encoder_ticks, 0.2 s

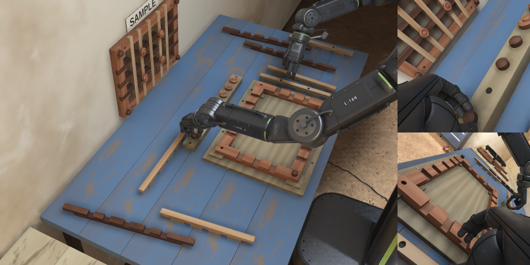R joints 42 49 -67 101 86 -54 -52, 427 -131 86, 0 0 -100, 2 100 0, 39, tips 12 14 105, 20 65 105, 5 65 105, -8 34 56, -18 33 50. L joints 41 31 -40 54 59 -44 -20, 636 284 38, 0 0 -100, -93 37 0, 14, tips 13 -25 104, 20 -52 105, 6 -51 105, -9 -34 54, -18 -33 49. Torso joints 842. Base. Camera 173 1231 1102, 30 -64 -71, -90 -44 1
2527,2609,1282,3201,3029,1432,1461,39,12,14,105,20,65,105,5,65,105,-8,34,56,-18,33,50,2512,2399,1592,2658,2715,1550,1825,14,13,-25,104,20,-52,105,6,-51,105,-9,-34,54,-18,-33,49,842,0,0,2048

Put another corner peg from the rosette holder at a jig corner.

2527,2609,1282,3201,3029,1432,1461,39,12,14,105,20,65,105,5,65,105,-8,34,55,-18,33,50,2510,2409,1593,2682,2709,1539,1842,0,14,-34,102,19,-47,104,5,-47,104,-9,-34,53,-17,-33,47,842,0,0,2048
